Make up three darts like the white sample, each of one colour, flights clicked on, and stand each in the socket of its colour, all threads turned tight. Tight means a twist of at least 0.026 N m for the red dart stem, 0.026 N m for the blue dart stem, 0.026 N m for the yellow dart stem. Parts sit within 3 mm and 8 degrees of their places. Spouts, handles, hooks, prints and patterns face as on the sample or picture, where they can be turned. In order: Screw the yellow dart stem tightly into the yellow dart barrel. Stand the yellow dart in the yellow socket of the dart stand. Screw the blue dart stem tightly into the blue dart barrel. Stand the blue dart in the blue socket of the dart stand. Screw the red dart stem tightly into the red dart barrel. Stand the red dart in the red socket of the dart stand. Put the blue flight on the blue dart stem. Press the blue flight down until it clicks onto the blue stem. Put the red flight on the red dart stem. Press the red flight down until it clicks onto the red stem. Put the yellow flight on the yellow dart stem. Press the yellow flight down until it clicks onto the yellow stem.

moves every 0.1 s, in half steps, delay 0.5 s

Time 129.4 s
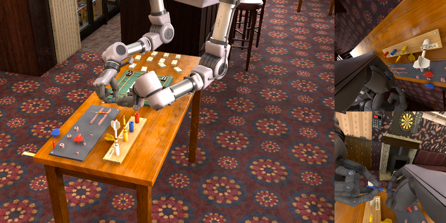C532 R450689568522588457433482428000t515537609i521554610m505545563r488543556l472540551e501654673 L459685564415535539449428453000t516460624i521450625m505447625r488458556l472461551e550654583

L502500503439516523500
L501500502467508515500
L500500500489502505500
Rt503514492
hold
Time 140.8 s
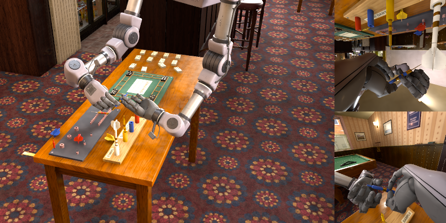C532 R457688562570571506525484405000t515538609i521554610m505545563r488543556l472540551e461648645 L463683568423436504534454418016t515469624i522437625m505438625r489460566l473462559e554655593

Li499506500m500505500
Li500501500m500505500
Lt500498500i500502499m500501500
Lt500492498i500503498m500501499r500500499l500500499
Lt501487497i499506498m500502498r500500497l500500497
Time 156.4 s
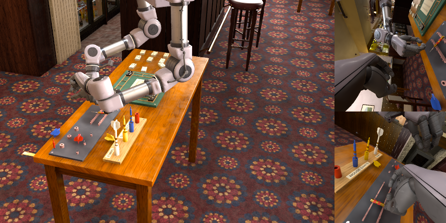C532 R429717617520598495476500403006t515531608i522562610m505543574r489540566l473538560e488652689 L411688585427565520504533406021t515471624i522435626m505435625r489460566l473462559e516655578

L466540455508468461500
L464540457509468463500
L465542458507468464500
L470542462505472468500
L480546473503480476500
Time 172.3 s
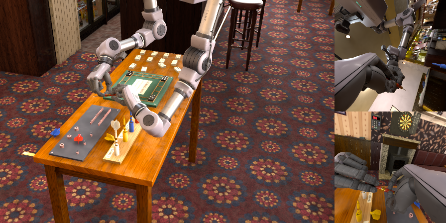C532 R442689581522587457434481428000t515537608i521554610m505545562r488543556l472540551e492654687 L453685577415524546485573433000t515460624i521449625m505446625r488457556l472460551e533650584

L497498499410534545500
L497498499410534545500
L497496499408534546500
L498496501408532546500
L499498503408532546500
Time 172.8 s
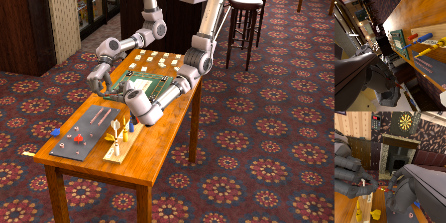C532 R442689581522587457434481428000t515537608i521554610m505545562r488543556l472540551e492654687 L452685576417529548449496414000t515460624i521449625m505446625r488457556l472460551e535650583

L499498503410532545500
L498496504410530545500
L498498504408530546500
L501500504408532546500
L501500504411530547500
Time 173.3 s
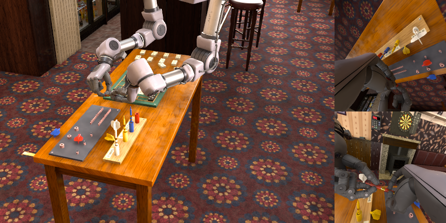C532 R442690581522587457434481428000t515537608i521554610m505545562r488543556l472540551e492654687 L452685576418535545453414481000t515460624i521449625m505446625r488457556l472460551e543654598

L501500504422526542500
L501502504442518531500
L500502500467508519500
L500504500490502507500
Lt500492497i500503499
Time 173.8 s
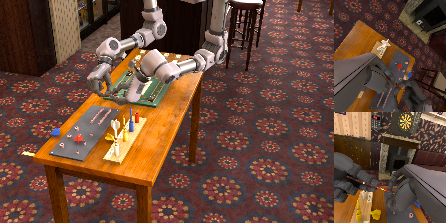C532 R442690581522587457434481428000t516537608i521554610m505545562r488543556l472540551e492654687 L452684576416536540498424565000t515460624i521449625m505446625r488457556l472460551e557654622

Lt500493498m500504498
Lt500495498i500502499m500503498
L502500499t500498500i500501500m500501500
Lt500500499i500500499m500499500
L503498498t500501500i500499500
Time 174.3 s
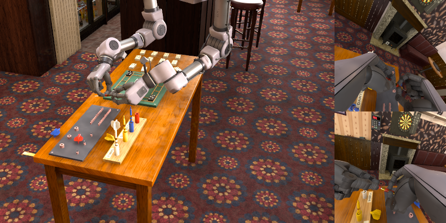C532 R442689581522587457434481428000t516537608i521554610m505545562r488543556l472540551e492654687 L452684577414534537524462589000t515460624i521449625m505446625r488457556l472460551e563652631

L505498497
L505498497t500501500i500499500m500499500
L505498497t500502500i500497500m500497500
L505498497t500506500i501491500m500492500r500501503l500501502
L505498497503498498500t500507500i501490500m500492500r500501505l500501504
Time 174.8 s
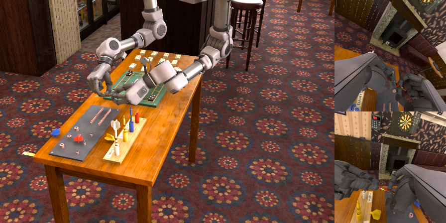C532 R442690581522587457434481428000t516537608i521554610m505545562r488543556l472540551e492654686 L452684577414534537524462589000t515462624i521448625m505445625r488457556l472460551e563652631

L502498499521492488500t500505500m500495500r500501505l500501504
L498500501545486478500m500499500r500501505l500501505
L498500497566476466500r500501504l500501504
L498500494580470454500r500502504l500501504
L498500494585470451500
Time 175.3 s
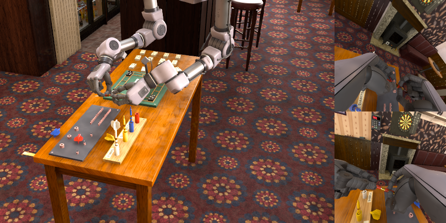C532 R442690581522587457434481428000t516537608i521554610m505545562r488543556l472540551e492654687 L453683576414534537523461589010t515466624i521442625m505439625r488457558l472460552e564652630

L497500495590470451500
L498504497591470450500
L498502497590470451500
L499502498590470451500
L499504498589472453500
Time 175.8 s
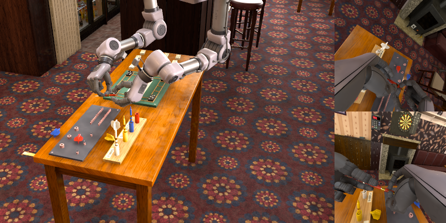C532 R442690581522587457434481428000t516537608i521554610m505545562r488543556l472540551e492654687 L453683576416537539491419558018t515470624i522437625m505437625r489460565l473462559e559654622

L500504500591470452500
L500502500591470452500
L500504500587470454500
L501504502589468453500
Rt502514493 L502504503589468453500
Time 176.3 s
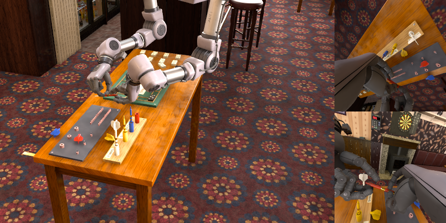C532 R442689581522587457434481428000t516537608i521554610m505545562r488543556l472540551e492654687 L453684575420538547447419475018t515470624i522437625m505437625r489460566l473462559e543654597

L502504503587470454500
L502504503589468453500
L502504503588468452500
L502504506588468452500
L500502507586468453500
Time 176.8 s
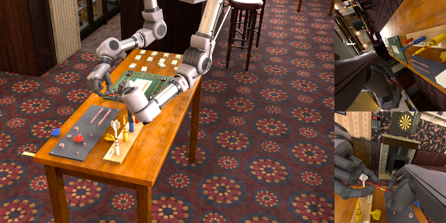C532 R442689581522587457434481428000t515537608i521554610m505545562r488543556l472540551e492654687 L453685575421531553443494418018t515470624i522437625m505437625r489460566l473462559e533648581

L500500507587468454500
L502500506589468453500
L500500507589466453500
L500498507586466453500
L499496506586466453500
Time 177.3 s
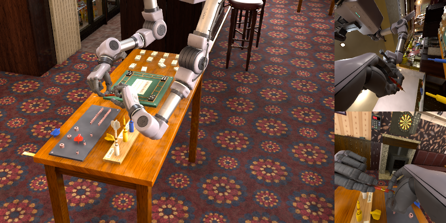C532 R442689581522587457434481428000t515537608i521554610m505545562r488543556l472540551e492654687 L453685576417523551483577438018t515470624i522437625m505437625r489460566l473462559e529647579

L499494503586468456500
L499494503575470461500
L501494502557476470500
L500496500531486482500
L499498498510494493500
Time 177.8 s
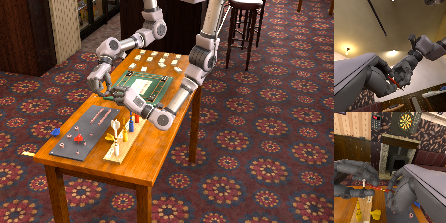C532 R442690581522587457434481428000t515537608i521554610m505545562r488543556l472540551e492654687 L453685577413522545532594516018t515470624i522437625m505437625r489460566l473462559e542654602

hold
hold
hold
hold
L503500505497490502500t500497500i500503500m500503500
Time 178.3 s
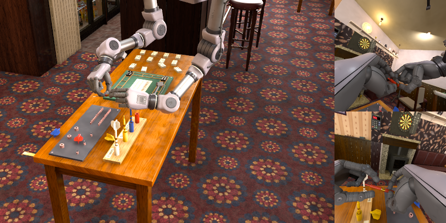C532 R442690581522587457434481428000t515537608i521554610m505545562r488543556l472540551e492654687 L453684577411524540546561565018t515470624i522437625m505437625r489460566l473462559e552654624

L505500508496484505500t500495500i500504500m500505500
L504502509498488504500i500505500
Lt500496500i500505500m500505500
Lt500496500i500505500m500505500
Lt500496500i500505500m500505500
Lt500496500i500505500m500505500
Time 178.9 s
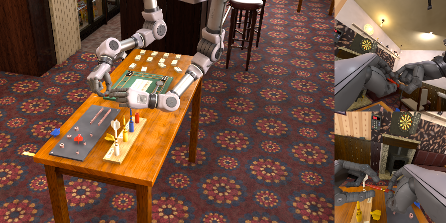C532 R442689581522587457434481428000t515537608i521554610m505545562r488543556l472540551e492654687 L453684577409524535542562566015t515468624i522438625m505438625r489460566l473462559e552654626

Li500505500m500505500
Lt501496499i500501499m500501499
L500500500496502501500t501491497i500502498m500502498r500499498l500500498
L498502501477508508500t502488495i500503498m500504497r500500497
L498502501452514522500m500505497l500500497
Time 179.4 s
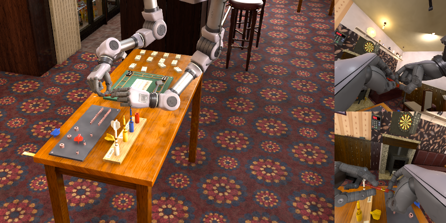C532 R442690581522587457434481428000t515537608i521554610m505545562r488543556l472540551e492654687 L453684578408523531538563567003t515463624i521445625m505445625r489460566l473462559e552653629

L497502499428522533500t501491497i500505498m500506497r500500497
L498504497410530538500i499506498r500500497l500500498
L498504494404532539500t500490497l500500498
L499502496405532541500r500500497l500500498
L498502497405532541500l500499498
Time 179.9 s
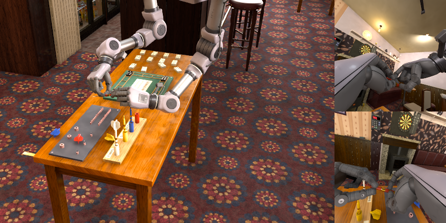C532 R442690581522587457434481428000t514537608i521554610m505545562r488543556l472540551e492654687 L453685578408523532538572558000t515460624i521446625m505446625r489460564l473462557e551653626

L499502496402534540500
Rt505514493i499485489 L498500494402534540500r500499498l500499498
L498500497404532539500
L498500497399532540500
L498500497399532540500r500499499l500499499
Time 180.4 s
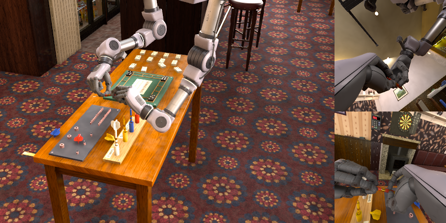C532 R442690581522587457434481428000t514537608i521554610m505545562r488543556l472540551e492654687 L453685578410519539510596475000t516460624i521447625m505447625r489460559l473462554e540654599

L498498497401534539500
L498498497402532540500
L496496498402532540500
L498496501405530538500
L498496501404530539500
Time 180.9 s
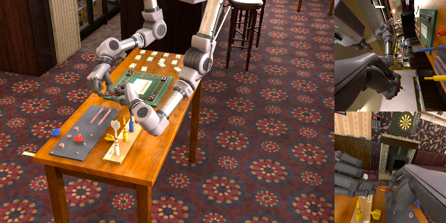C532 R442690581522587457434481428000t514537608i521554610m505545562r488543556l472540551e492654687 L453686577413523544469545416000t515460624i521447625m505447625r488459557l472461552e535650583

L498496501404530539500
L498496501402530540500
L499496503404530539500
L499496503404530539500
L499496506404530539500
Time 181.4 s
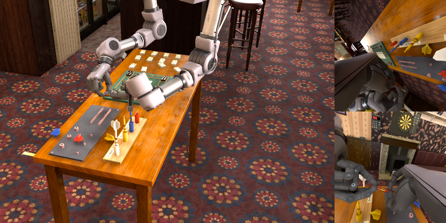C532 R442689581522587457434481428000t515537609i521553610m505545562r488543556l472540551e492654687 L453685577416533543446443438000t515460624i521447625m505447625r488458556l472460551e540652589

L499498506404530539500
L502500506403528542500
L502500506418524535500
L502500503437518527500
L500502500468508516500
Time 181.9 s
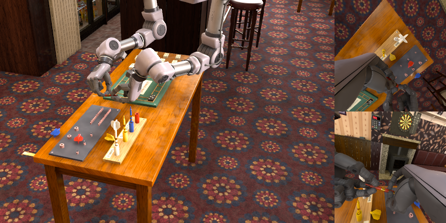C532 R442690581522587457434481428000t515537609i521554610m505545562r488543556l472540551e492654686 L452684577414536535471407524000t515460624i521447625m505447625r488458556l472460551e550655612

L500504500490500507500
hold
L498500501500500500500
hold
Lt501492498i500504499m500504499r500499499
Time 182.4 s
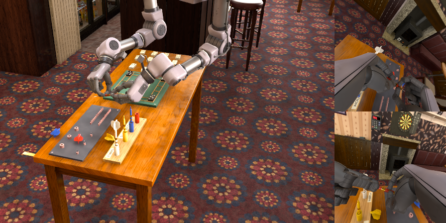C532 R442689581522587457434481428000t515537609i521554610m505545562r488543556l472540551e492654687 L453684578411534530508446584000t515460624i521447625m505447625r488458556l472460551e561651634

L502500499t500497499i500501499m500501499r500499500
L503500498t500501500i500499500m500500499r500501500
L503500498m500499500r500501501
L505498497t500501500m500499500
L506498498i500499500m500499500
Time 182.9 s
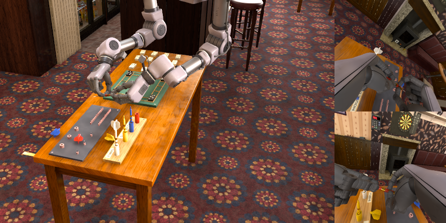C532 R442689581522587457434481428000t515537609i521554610m505545562r488543556l472540551e492654687 L452684578410533529508448585000t515460624i521447625m505447625r488458556l472460551e562651635

L508498497t500503500i500497500m500497500
Lt500507500i501492500m500492500r500501502l500501502
L503498498504498499500t500507500i501491500m500492500r500501505l500501504
L502498499522492490500i501494500m500495500r500502506l500501504
L499498498546486479500i500498500r500501506l500501505
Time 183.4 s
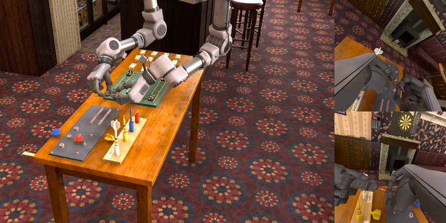C532 R442689581522587457434481428000t515537609i521554610m505545562r488543556l472540551e492654686 L453684577410533529508448585002t516462624i521445625m505445625r488458557l472460551e562651635

L497498495569478467500r500500504l500501504
L496500493585474458500r500500503l500501503
L496500493591472457500
L497502495594470457500r500500501
L498502497594472457500l500500501
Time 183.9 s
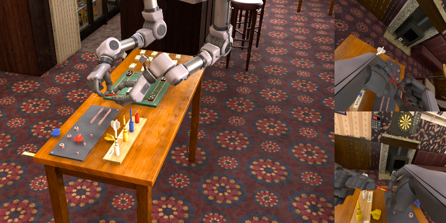C532 R442690581522587457434481428000t515537609i521554610m505545562r488543556l472540551e492654687 L454683577411534529502438579018t515469624i522436625m505437625r489460562l473461555e563651633

L498502497594472457500
L499502496594472457500
L499504498592472458500
L500506500594470457500
L500506500592470458500
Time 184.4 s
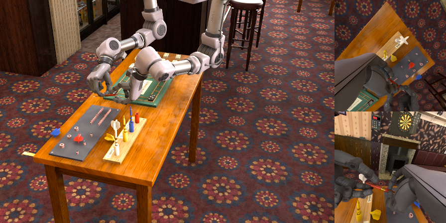C532 R442689581522587457434481428000t515537609i521554610m505545562r488543556l472540551e492654687 L454684576415539536461408507018t515469624i522436625m505437625r489460566l473462559e550655611

L500506500595468459500
L501504502593468460500
L502506503591468460500
L502506506591468460500
L502504506591468460500
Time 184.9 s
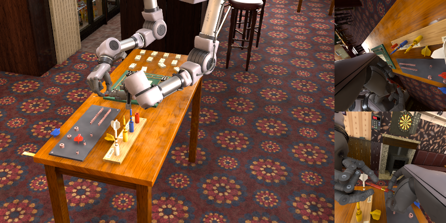C532 R442689581522587457434481428000t515537609i521554610m505545562r488543556l472540551e492654687 L453685576419535547442459430018t515469624i522436625m505437625r489460566l473462560e539652588

L502502506590468458500
L500502507590468458500
L500500507591466460500
L500500507592466458500
L500500507591468457500
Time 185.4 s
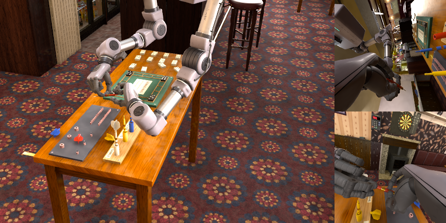C532 R442689581522587457434481428000t515537609i521554610m505545562r488543556l472540551e492654687 L453685576417526549464541416018t515469624i522436625m505437625r489460566l473462560e533648581

L499498506591468457500
L499496506591466460500
L499494503578470466500
L499494503559478473500
L500496500533486485500
